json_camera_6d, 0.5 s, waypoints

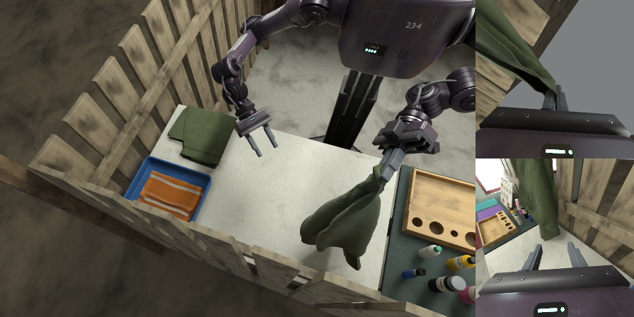R 95 -32 951, 50 87 7, -85 50 -16, 50. L 298 34 596, -57 78 -26, 35 -5 -93, 2. Base. Camera 1211, -9 -45 -89
{"right": {"position": [0.095, -0.032, 0.951], "rotation": [0.177, -0.024, -0.984, -0.850, 0.500, -0.165], "gripper": 0.050}, "left": {"position": [0.298, 0.034, 0.596], "rotation": [0.740, 0.626, 0.247, 0.353, -0.048, -0.934], "gripper": 0.002}, "base": [0.000, 0.000, 0.000]}

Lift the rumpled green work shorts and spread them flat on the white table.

{"right": {"position": [0.106, -0.031, 0.948], "rotation": [0.054, 0.047, -0.997, -0.883, 0.468, -0.026], "gripper": 0.050}, "left": {"position": [0.293, 0.034, 0.596], "rotation": [0.691, 0.622, 0.369, 0.442, 0.040, -0.896], "gripper": 0.000}, "base": [0.000, 0.000, 0.000]}
